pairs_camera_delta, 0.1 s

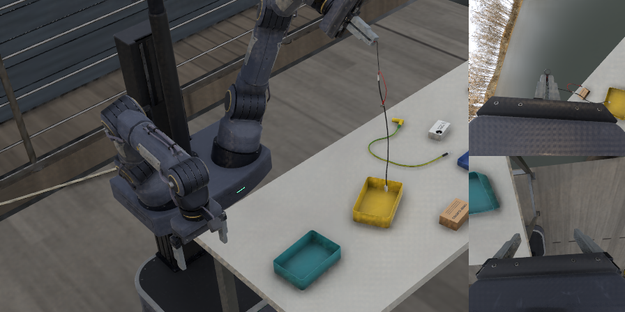R -73 219 1654, 11 79 61, -77 45 -45, 110. L 309 -266 1618, 62 68 -39, -43 71 55, 3. Camera 1329, -11 -79 -61

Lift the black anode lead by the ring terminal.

R: position x=+0 y=+0 z=+0 | L: position x=+14 y=-1 z=+0 rotation rx=+0.1 ry=-0.1 rz=+0.0 grip=-3
